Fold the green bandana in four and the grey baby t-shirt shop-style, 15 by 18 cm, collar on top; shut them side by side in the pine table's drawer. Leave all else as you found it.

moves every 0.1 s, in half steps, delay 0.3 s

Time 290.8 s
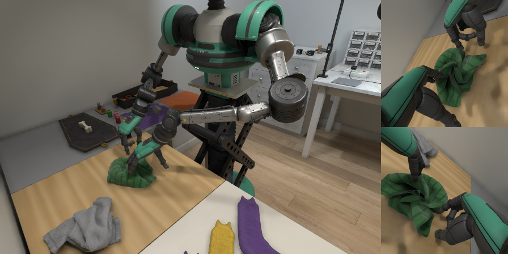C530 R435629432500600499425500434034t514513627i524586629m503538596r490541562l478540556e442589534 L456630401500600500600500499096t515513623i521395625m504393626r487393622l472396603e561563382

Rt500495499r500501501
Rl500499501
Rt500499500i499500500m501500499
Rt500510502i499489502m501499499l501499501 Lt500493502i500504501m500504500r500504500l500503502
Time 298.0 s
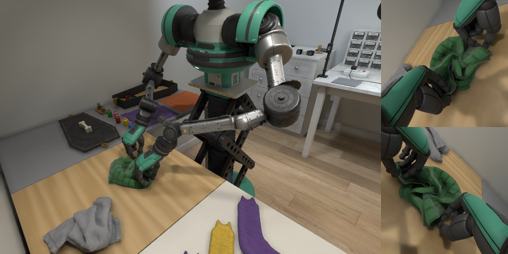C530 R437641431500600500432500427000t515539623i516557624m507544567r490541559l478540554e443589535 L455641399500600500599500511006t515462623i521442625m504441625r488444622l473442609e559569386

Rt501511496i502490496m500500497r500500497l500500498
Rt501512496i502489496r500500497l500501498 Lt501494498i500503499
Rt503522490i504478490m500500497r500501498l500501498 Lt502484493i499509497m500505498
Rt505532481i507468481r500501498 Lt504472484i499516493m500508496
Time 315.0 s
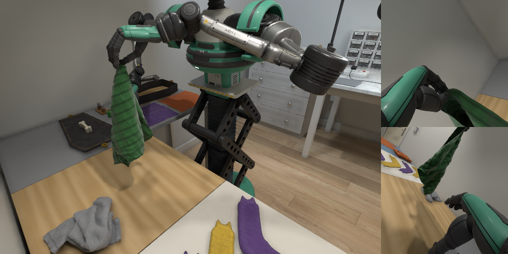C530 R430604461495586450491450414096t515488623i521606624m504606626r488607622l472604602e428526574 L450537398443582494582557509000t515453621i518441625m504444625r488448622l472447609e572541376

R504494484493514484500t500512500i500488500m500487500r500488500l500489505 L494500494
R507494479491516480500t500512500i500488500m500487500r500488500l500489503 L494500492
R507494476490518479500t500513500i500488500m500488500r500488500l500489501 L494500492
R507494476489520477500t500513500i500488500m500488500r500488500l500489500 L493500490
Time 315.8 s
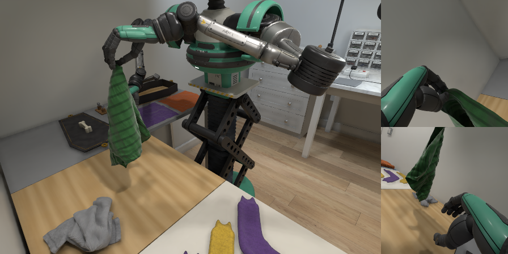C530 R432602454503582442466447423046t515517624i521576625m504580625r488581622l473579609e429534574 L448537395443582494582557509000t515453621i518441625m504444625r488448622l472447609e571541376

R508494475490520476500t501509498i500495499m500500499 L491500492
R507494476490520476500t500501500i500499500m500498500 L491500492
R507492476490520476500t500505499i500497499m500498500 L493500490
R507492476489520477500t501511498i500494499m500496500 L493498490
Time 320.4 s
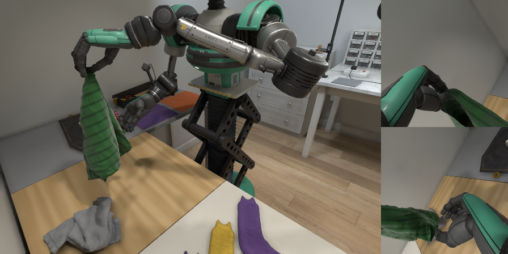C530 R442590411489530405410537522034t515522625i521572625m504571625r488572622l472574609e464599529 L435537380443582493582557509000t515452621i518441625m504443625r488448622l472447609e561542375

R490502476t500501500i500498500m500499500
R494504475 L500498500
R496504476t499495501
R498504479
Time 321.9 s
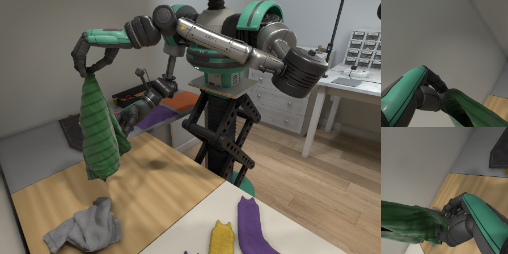C530 R439591400489530405410537522027t515526624i521568626m504568626r487568622l472571609e463599518 L435536380443582494582557509000t515452621i518441625m504443625r488448622l472447609e561542375

Rt499495502i500502501m500500501
Rt500502500i500498500m500499500r500496500l500496500
Rt501514496i500492498m500496499
Rt500501501i500498500m500496500
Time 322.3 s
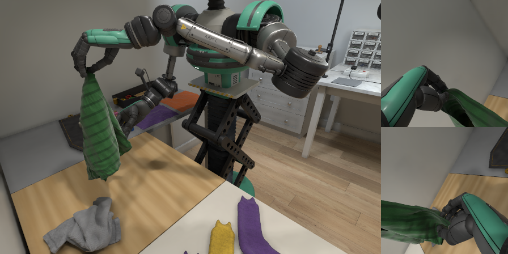C530 R439591400489530405410537522016t516533623i521562625m504565625r488566622l472568609e463599518 L435536380443582494582557509000t515452621i518441625m504443625r488448622l472447609e561542375

Rt501507498i500496499m500497499
Rt499493503i500502502m500500501r500498500l500497500
Rt499496502i500500501m500499501r500496500l500495500
Rt500507498i500497499m500498500r500495500l500495500
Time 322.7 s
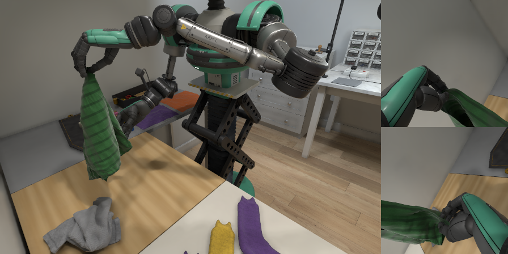C530 R439591400489530405410537522007t516538623i521559624m504562625r488562622l472565609e463599518 L435536380443582494582557509000t515452621i518441625m504443625r488448622l472447609e561542375

Rt500501500i500498500m500498500r500498500l500499500
Rt500503499i500498499r500497500l500497500
Rt501512496i499493498m500496499r500497500
Rt504528486i499485493m501492496r500497500l501497500
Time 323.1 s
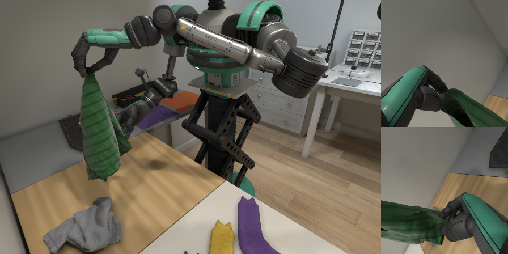C530 R439591400489530405410537522004t515540623i521557625m504560625r488558622l472560609e463599518 L435536380443582494582557509000t515452621i518441625m504443625r488448622l472447609e561542375

Rt505533481i499482492m501490495r500498500l501498500
Ri499481491r500498500l500498500
hold
Ri499479491m500493498
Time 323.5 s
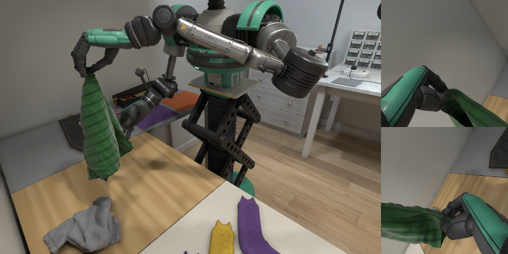C530 R439591400489530405410537522000t515546621i521556624m504555623r488555622l472557609e463599518 L435536380443582494582557509000t515452621i518441625m504443625r488448622l472447609e561542375

Rr500499500l500499500
Rt505527483m500493497r500499500
Ri498479490r500498500l500498500
Rt505528483i498478490m501493497
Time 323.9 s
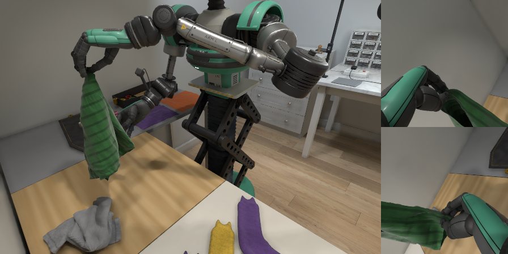C530 R439591400489530405410537522000t515549620i522556625m504554623r488553622l472555609e463599518 L435536380443582494582557509000t515452621i518441625m504443625r488448622l472447609e561542375

hold
hold
Rm500491496r500499500l501499500
hold
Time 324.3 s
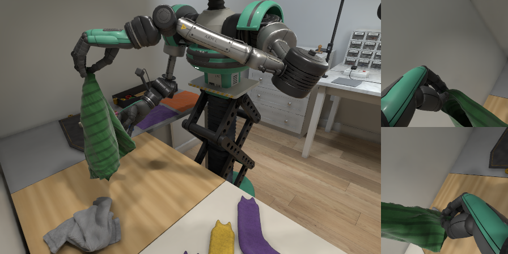C530 R439591400489530405410537522000t514549620i520556625m504554624r488551622l472553609e463599519 L435536380443582494582557509000t515452621i518441625m504443625r488448622l472447609e561542375

Ri500476489
Rm501491495
Rt506527483
hold
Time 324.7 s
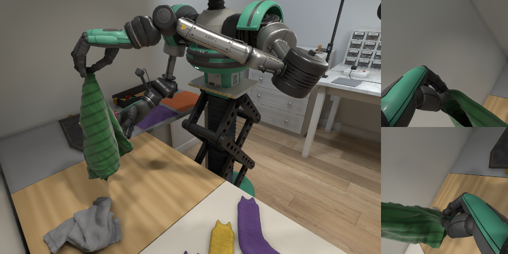C530 R439591400489530405410537522000t514550620i520557626m504553624r488550622l473552609e463599518 L435536380443582494582557509000t515452621i518441625m504443625r488448622l472447609e561542375

hold
hold
hold
hold
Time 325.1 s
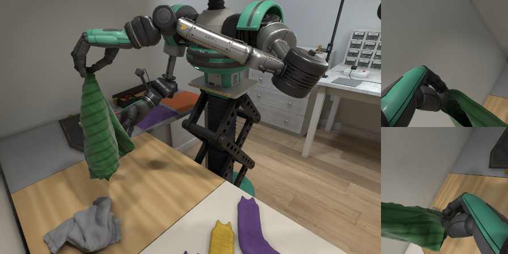C530 R439591400489530405410537522000t514551620i520557626m504553624r488550622l473552609e463599518 L435536380443582494582557509000t515452621i518441625m504443625r488448622l472447609e561542375

hold
hold
hold
R497496503501498504500 L500502500
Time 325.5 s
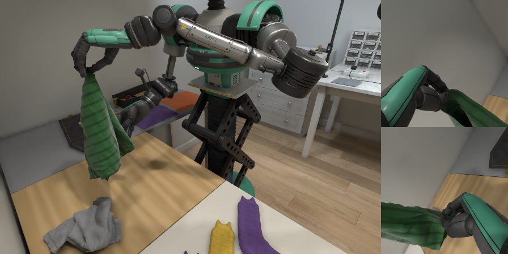C530 R439591400489530405410537522000t514551620i520557626m504553624r488550622l473552609e463599518 L435536380443582494582557509000t515452621i518441625m504443625r488448622l472447609e561542375

R494494503504496507500 L503504500
R490490507507494510500 L503506500
R487486507510490513500 L504508501
R483482511513488518500e462486513 L506512500501500499500
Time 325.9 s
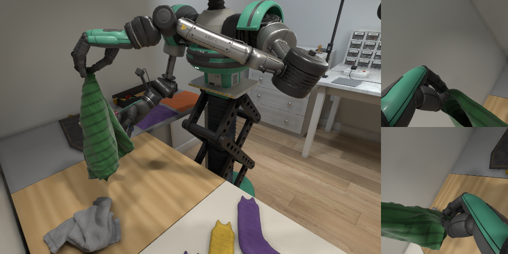C530 R438591400489531405409535522000t514551620i520557626m504553624r488550622l473552609e462598519 L435537380443582494582557509000t515452621i518441625m504443625r488448622l472447609e561542375

R480480511514486520500 L506514500
R480480511516484521500 L506514500
R480482511516484521500 L506514500499498499500
R480480511516484521500 L507514499500498497500
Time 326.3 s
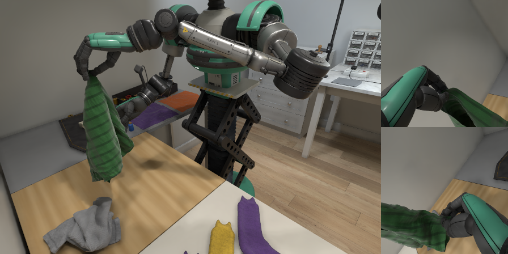C530 R436588402492537407404524517000t514551620i520557626m504553624r488550622l473552609e458597520 L436539380444582494582557509000t515452621i518441625m504443625r488448622l472447609e562542375

R480480511516486521500 L507514501
R479478510514486520500 L507514501
R482480510514484520500 L506512500
R482480510516484521500e458474514 L507512499501498499500
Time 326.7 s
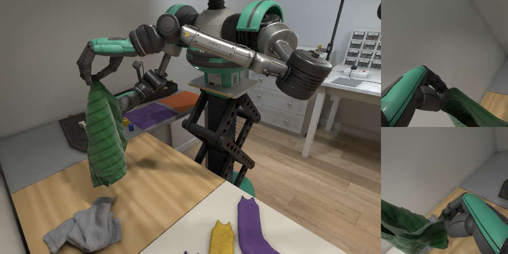C530 R432585405496546411401508508000t514551620i520557626m504553624r488550622l473552609e450593523 L438542380445583493582556510000t515452621i518441625m504443625r488448622l472447609e564543375

R482480510516484521500e458472514 L507514499500498497500
R480480511516486521500e460472514 L506514500
R480480511516484521500 L506514500
R482480510516484521500 L507514501e511496500
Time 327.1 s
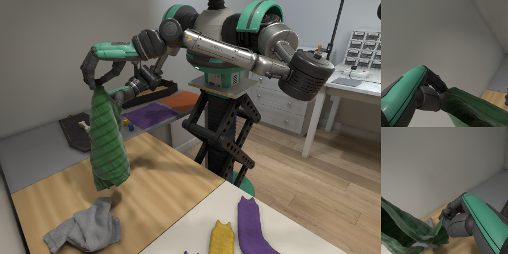C530 R428582407498555416400493498000t514552619i521557626m504554624r488550622l473552609e442589526 L439545380445583493583555511000t515452621i518441625m504443625r488448622l472447609e565544376

R482478510516484521500t506525484 L507514501501500499500
R482480510514486520500 L507512499
R480480511514486520500 L507514499500498497500
R482480510516484521500 L506514500
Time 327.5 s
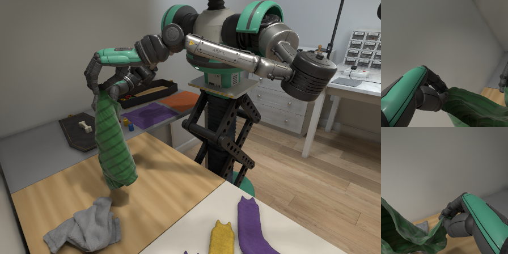C530 R424578409498563423403480485000t514552619i521557626m504554624r488550622l473552609e435583529 L440548380446584493583554511000t515452621i518441625m504443625r488448622l472447609e567545376

R483480511516484521500 L507512501
R483480511516484521500 L507514501
R483480511516484521500 L507514499501500499500
R482480510516484521500 L506514500500498497500
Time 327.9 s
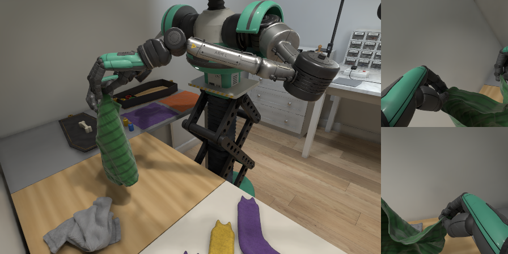C530 R421575411496571429409468473000t514552619i521557626m504554624r488550622l473552609e429578532 L441551380447585493584553512000t515452621i518441625m504443625r488448622l472447609e569545376

R482480510514486520500 L506512500
R482482510514486520500 L506514500
R483482511516484521500e479462516 L507514499501500499500
R484482510516484521500e480460514 L507514501
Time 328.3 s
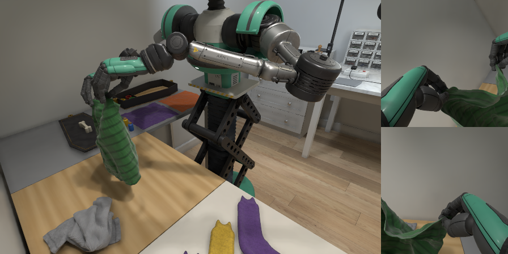C530 R417571414493577437418459459000t514553619i521557626m504554624r488550622l473552609e425571534 L443553380448585492584552512000t515452621i518441625m504443625r488448622l472447609e570545376

R483480511516484521500 L507512501
R483480511516484521500 L507514501499498499500
R483482511516486521500 L507514499500498497500
R484482510514486520500 L506514500
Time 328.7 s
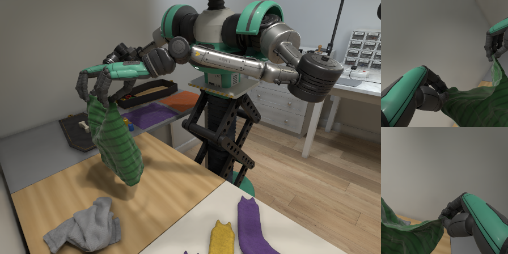C530 R413568416487582444430453447000t514553619i521557626m504555625r488550622l473552609e421564537 L444556380449586493585552513000t515452621i518441625m504443625r488448622l472447609e572546377

R483482509516486518500 L506512500
R484482510516486518500 L506512500
R486484509511488517500 L506510500
R490488507510490513500 L504508499499498499500
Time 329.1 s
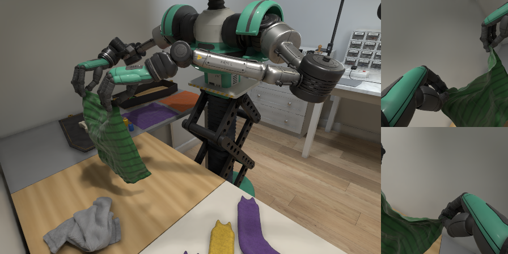C530 R410564418480585451443450435000t514553619i521557626m504555625r488550622l473552609e418558540 L445559379450586492585551513000t515452621i518441625m504443625r488448622l472447609e573546377

R493492504506494508500 L503504500
R497496503504496504500
hold
L500500500
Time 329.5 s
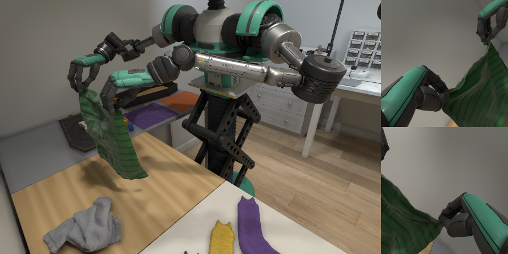C530 R407562420475587457454450426000t514553619i521557626m504555625r488550622l473552609e417554541 L446561379450586492585550514000t515452621i518441625m504443625r488448622l472447609e574547377

R500500500
hold
hold
hold
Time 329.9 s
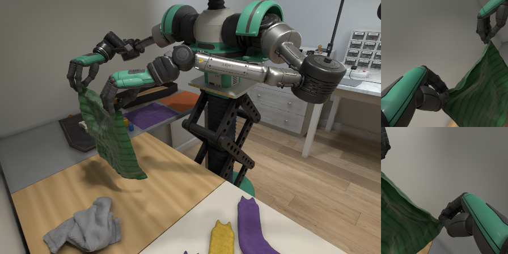C530 R407562420475587457455450426000t514553619i521557626m504555625r488550622l473552609e416553541 L446561379450586492585550514000t515452621i518441625m504443625r488448622l472447609e574547377

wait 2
R503498508 L503500508501500499500
R504498516501500499500 L504500516501500496500
R506500528506500497500 L507500527501500493500
R506502537507500496500 L510500535501500493500
R509502545510500496500 L512502542501500490500
R510504547511500494500 L512504545503500489500
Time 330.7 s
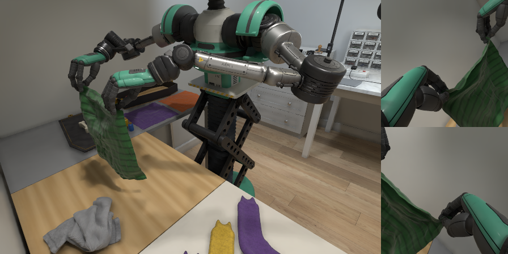C530 R407562422475587458455451425000t514553619i521557626m504555625r488550622l473552609e417553543 L447562381452587492586549514000t515452621i518441625m504443625r488448622l472447609e574547377

R509508548511500494500 L512506548501502487500
R509510548510500493500 L512510545501500487500
R509510545510500493500 L510512544501500487500
R509512545511500491500 L510514544503500489500
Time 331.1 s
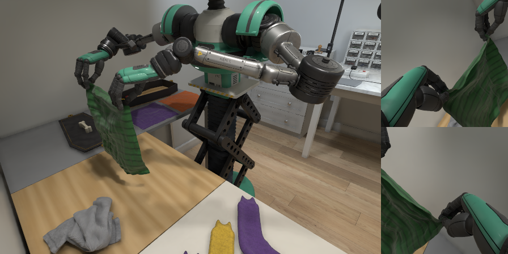C530 R409563431478591464453458422000t514553619i521557626m504555625r488550622l473552609e417549550 L449563390458591494589542515000t515452621i518441625m504443625r488448622l472447609e573547377

R509518545513500493500 L510516544503500486500
R509522545514500491500 L510522544503500486500
R509528542514500491500 L509528542503500483500
R506534540514500491500 L509534537503500483500
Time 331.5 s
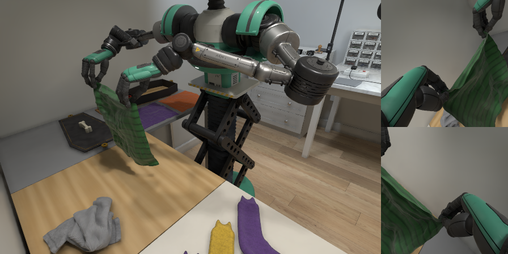C530 R411565441483594470451466420000t514553619i521557626m504555625r488550622l473552609e419543558 L452565399466594495593535515000t515452621i518440626m504443625r488448622l472447609e570548377

R500536528513500493500 L502534527503500486500
R492534514510500496500 L494534511501500490500
R482534496 L484534496e487506501
R477534483 L479536482
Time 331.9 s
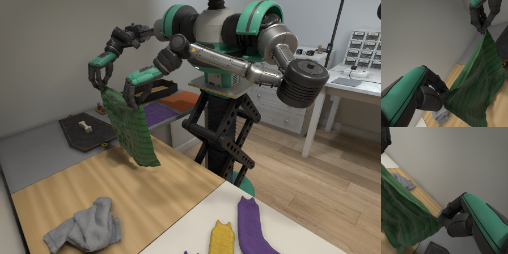C530 R413572450488597479450476417000t514553619i521557626m504555624r488550622l473552609e422538565 L454571407477597496596524516000t515452621i518440626m504443625r488448622l472447609e565549377

R473534473 L472534472
R469534466 L469534466
R466534463 L469532463
R467532465 L469532463
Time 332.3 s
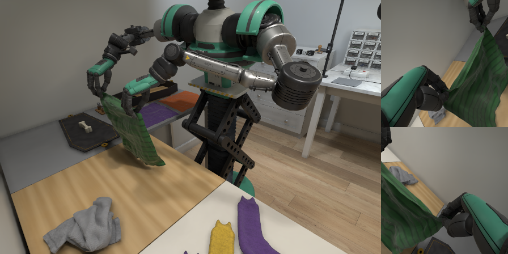C530 R409578449489598482449479416000t514553619i521557626m504555625r488550622l473552609e422539564 L451578406480598497597520516000t515452621i518440626m504443625r488448622l472447609e562551378

R467530468 L469530466
R469530469 L469530469
R469530472499500501500e494518475 L470530470500500503500
R470530473 L473530470
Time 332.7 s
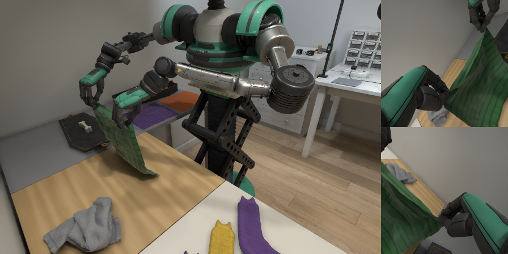C530 R403585441490598482449479416000t514553619i521557626m504555625r488550622l473552609e420547557 L444585398480598497597520516000t515452621i518440626m504443625r488448622l472447609e559554378

R470528473497500503500 L473528470499500504500
R472528472 L470528470
R469528472 L470528470
R469528472499500501500 L470528470500500503500
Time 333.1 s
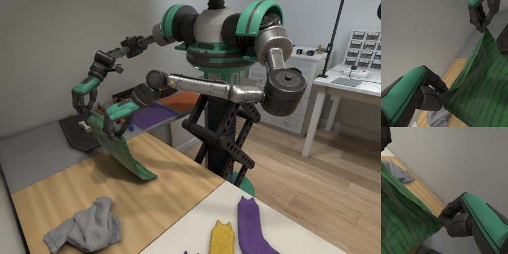C530 R396591435489598482450479416000t514553619i521557626m504555625r488550622l473552609e419551551 L438591392479598497596521516000t515452621i518440626m504443625r488448622l472447609e555556379

R469528472497500503500 L470528470e479502504
R469526472 L472526469
R469526469496500501500 L470524468497500503500
R469526469 L470526468
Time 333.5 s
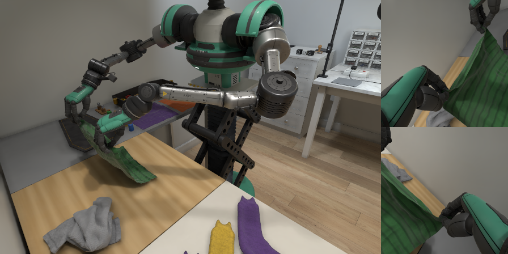C530 R390597429488597481450477416000t514553619i521557626m504555625r488550622l473552609e418556545 L432597387477597497596523515000t515452621i518440626m504443625r488448622l472447609e551558381

R469526472499500501500 L469526469499500504500
R469524472499500501500 L469524469
R467524470497500503500 L470524468
R469522469 L469522469500500503500
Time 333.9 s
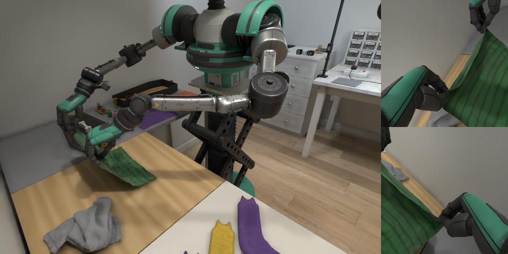C530 R384603423488597478450475417000t514553619i521557626m504555625r488550622l473552609e418560538 L426603380476597496596524515000t515452621i518440626m504443625r488448622l472447609e546558382

R470520473 L470518470499500504500
R474518478499500501500 L474516475
R479512482 L482512479
R487510487499500501500 L487510487
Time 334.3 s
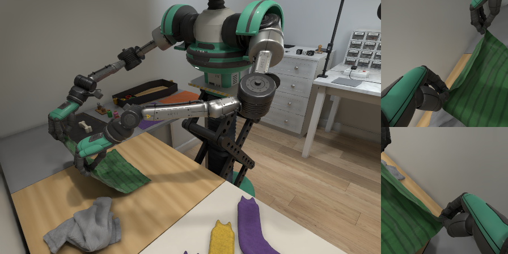C530 R377608417487597477450474417000t514553619i521557626m504555625r488550622l473552609e419562531 L419608374474597497595526515000t515452621i518440626m504443625r488448622l472447609e539559384

L493504493
R499500499
L501498499
hold
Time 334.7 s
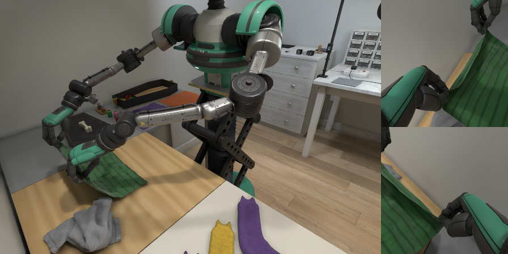C530 R374610413486596477451473417000t514553619i521557626m504555625r488550622l473552609e419563525 L415610370473596496595527515000t515452621i518440626m504443625r488448622l472447609e534559387

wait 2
R503500506 L506500503
R510500510501502499500 L510500507
R516500515 L516500513500500497500
R521500518504504499500 L521500518501500496500
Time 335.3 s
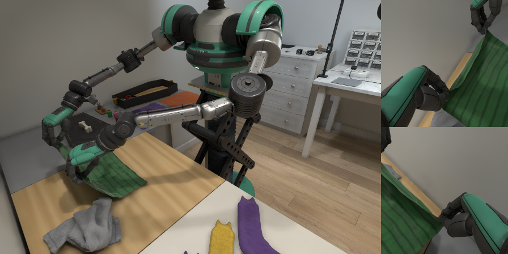C530 R373610413486596476451473417000t514553619i521557626m504555625r488550622l473552609e419563525 L415610370473596496595527515000t515452621i518440626m504443625r488448622l472447609e534560387

R526502522506504497500e497496523 L526502522500500494500
R530504524506504497500 L527504524500500494500e524498490
R531506525506504497500 L527506524501500493500
R530508527506504497500 L528506522501500493500
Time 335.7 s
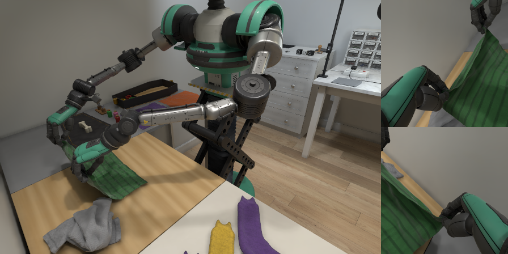C530 R378610417487597479448475418000t514553619i521557626m504555625r488550622l473552609e419564529 L419611374475597496596525515000t515452621i518440626m504443625r488448622l472447609e538560385

R528510525504504496500 L528510525503500494500
R527512524504502496500 L527512524501500496500
R527516521506500497500 L526516522500500494500
R527520521506500497500 L527520521500500494500
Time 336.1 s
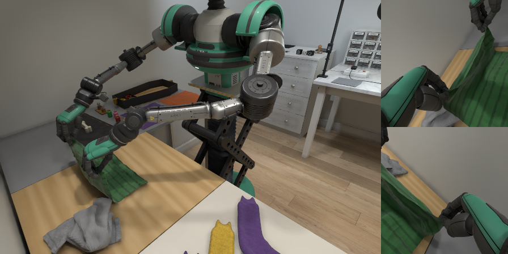C530 R383612421488598482446478419000t514553619i521557626m504555625r488550622l473552609e420563533 L424612378479598497597521515000t515452621i518440626m504443625r488448622l472447609e541560384

R527526521506500497500 L526524522501500493500
R524526521504500496500 L526526522
R524528521504500496500 L526528520501500496500
R523526520506500497500 L524530518501500496500
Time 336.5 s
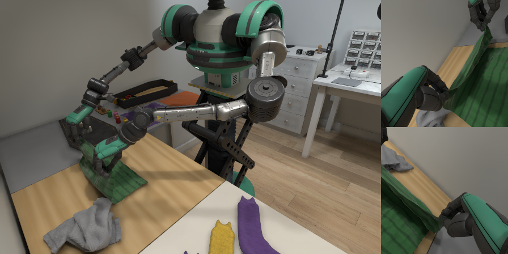C530 R388615426490598485445482419000t514553619i521557626m504555625r488550622l473552609e420564537 L430616383482598497597518516000t515452621i518440626m504443625r488448622l472447609e545562384

R524528518506500497500 L521526518501500493500
R521526515506500497500 L521526518501500493500
R520528517506500497500 L521526518501500493500
R520528517506500497500 L521528515500500494500
